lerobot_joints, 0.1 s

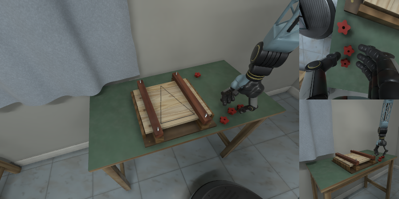R joints 19 32 -14 132 25 18 -50, 464 -243 839, 0 0 -100, 100 -8 0, 48, tips 0 -37 176, 30 34 178, 0 34 178, -30 34 178. Torso joints 503. Base. Camera 330 337 1385, 58 -34 -74, -56 -83 -5
{"j1.pos": 18.5, "j2.pos": 32.5, "j3.pos": -14.1, "j4.pos": 131.9, "j5.pos": 24.9, "j6.pos": 17.7, "j7.pos": -49.6, "grip.pos": 32, "thumb_x.pos": 0.0, "thumb_y.pos": -37.1, "thumb_z.pos": 176.1, "index_x.pos": 30.3, "index_y.pos": 34.3, "index_z.pos": 178.1, "middle_x.pos": 0.0, "middle_y.pos": 34.4, "middle_z.pos": 178.0, "ring_x.pos": -30.3, "ring_y.pos": 34.3, "ring_z.pos": 178.4, "t1.pos": 503.5, "forward.pos": 0.0, "left.pos": 0.0, "turn_left.pos": 0.0}

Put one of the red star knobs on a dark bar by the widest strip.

{"j1.pos": 19.7, "j2.pos": 34.0, "j3.pos": -12.8, "j4.pos": 131.7, "j5.pos": 25.5, "j6.pos": 16.3, "j7.pos": -50.3, "grip.pos": 32, "thumb_x.pos": 0.0, "thumb_y.pos": -37.0, "thumb_z.pos": 176.4, "index_x.pos": 30.3, "index_y.pos": 34.1, "index_z.pos": 178.0, "middle_x.pos": 0.0, "middle_y.pos": 34.2, "middle_z.pos": 178.0, "ring_x.pos": -30.3, "ring_y.pos": 34.4, "ring_z.pos": 178.4, "t1.pos": 503.4, "forward.pos": -0.1, "left.pos": 0.0, "turn_left.pos": 0.0}
